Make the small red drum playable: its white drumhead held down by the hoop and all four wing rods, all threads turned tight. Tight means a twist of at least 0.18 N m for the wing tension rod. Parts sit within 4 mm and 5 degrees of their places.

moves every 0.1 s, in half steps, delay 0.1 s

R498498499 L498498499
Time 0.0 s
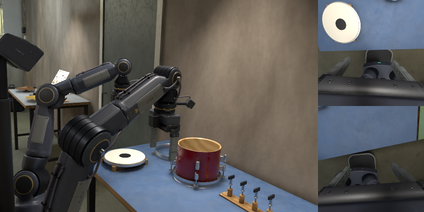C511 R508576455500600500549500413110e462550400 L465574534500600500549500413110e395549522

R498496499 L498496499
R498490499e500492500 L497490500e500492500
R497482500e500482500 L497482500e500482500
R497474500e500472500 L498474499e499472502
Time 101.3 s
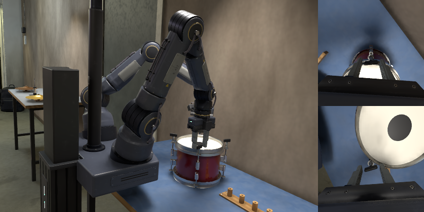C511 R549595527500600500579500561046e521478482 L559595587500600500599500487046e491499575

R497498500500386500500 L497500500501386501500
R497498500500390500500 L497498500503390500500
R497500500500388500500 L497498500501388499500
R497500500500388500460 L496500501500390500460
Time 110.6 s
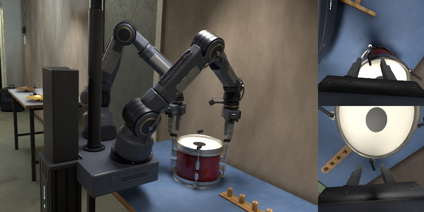C511 R584590551500600500490500599050e543493497 L524590563499600500554500584050e464482551

R497514503501478499500 L496516498501480499500
L497504500500494500500
R497498500500500500500
hold
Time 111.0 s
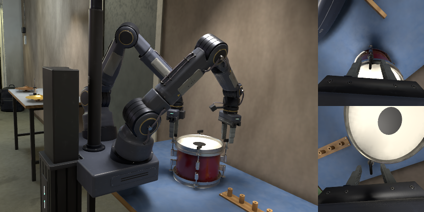C511 R584594552500600500467500594050e546495497 L523594562500600500534500594050e466484548

hold
hold
R497498500500502500460 L496498498499502499460
R497498500500502500460 L496498498499502499460
R497498500500500500460 L497498500500500500460
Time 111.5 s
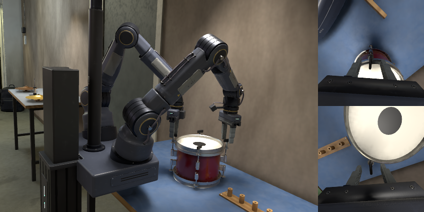C511 R584594552500600500468500595050e546495497 L523594562500600499535501594049e466483548

L497498500500500500460
hold
R497498500499500499463
hold
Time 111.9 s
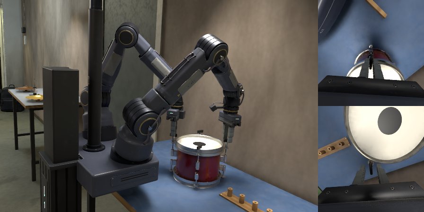C511 R584594552500600500468500595023e546495497 L523594562500600499535501594010e466483548

hold
hold
hold
hold
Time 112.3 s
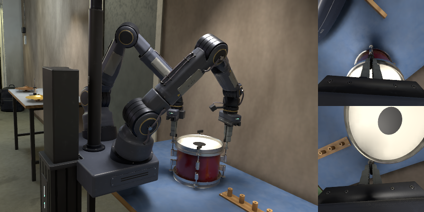C511 R584594552500600500468500595007e546495497 L523594562500600499535501594006e466483548

hold
R497498500500508500500 L499500501500508500500
R497498500500544500500 L499500501500546500500
R497498500500582500500 L499500501500586500500
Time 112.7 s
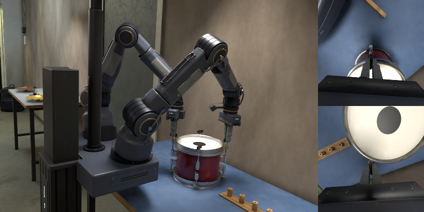C511 R584594552500600500481500598006e545494498 L523594562500600500549500587006e466483550

R496498501500598500500 L497500500500606500500
R496498501500604500500 L497500500500610500500
R496498501500604500500 L497500500499608501500
R496498501500602500500 L497500500499608501500
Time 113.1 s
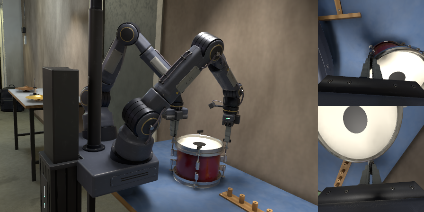C511 R584594552500600500546500589006e543493500 L523594562500600500594500535006e467482557

R497498503500602500500 L497500500499610501500
R497498503500604500500 L497500500497612500500
R497498503500602500500e482494531 L496500501499608501500
R497498503500604500500 L494500500499608501500
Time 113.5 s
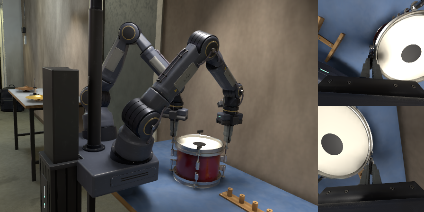C511 R584594552500600500595500531006e539491505 L524594562500600500589500455006e467481568

R499498501500604500500 L494500500499608501500
R499498501499602499500 L494500500499608501500
R499498501499602499500 L494500500499608501500
R499498501500606500500 L496500501500610503500
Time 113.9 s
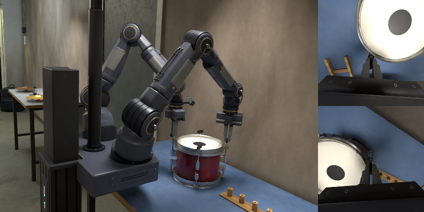C511 R584594552500600500590500456006e535490511 L524594562501600500529500404006e468482577

R499498501500606500500 L496500501500612503500
R499500501500602500500 L494500503500610503500
R499500501500604500500 L494500503500610503500
R499500501500602500500 L494500503501608501500
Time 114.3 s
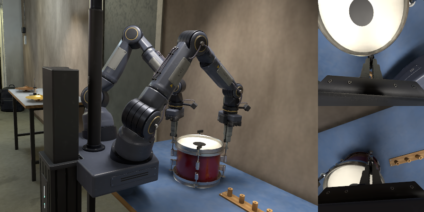C511 R584594552500600500532500405006e531489516 L524594561501600500448500415006e470484586

R499500501500604500500e478506540 L494500503501608501500
R499500501500604500500 L494500503501608501500
R500500500499604501500 L496500504501610501500
R500500500499602501500 L496500504501610501500
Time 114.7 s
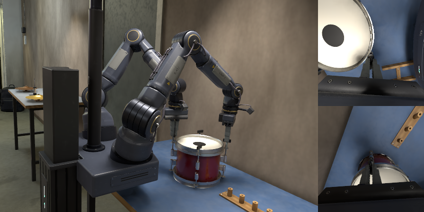C511 R584594552500600500457500410006e526490524 L524594561501600500402501479006e471487593

R500500500500604500500 L497500503501610501500
R500500500499606499500 L497500503500610500500
R500500500499604499500 L497500503500610500500
R500500500499604499500 L497500503500610500500
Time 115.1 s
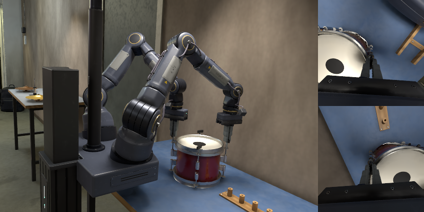C511 R584594552499600500406500467006e522492531 L523594562500600500419501558006e472491601

R499500499499604499500 L499500501500608500500
R499500499499604499500 L499500501500608500500
R497500500499602499500 L499500501500608500500
R497500500500594500540 L497500500500600500540
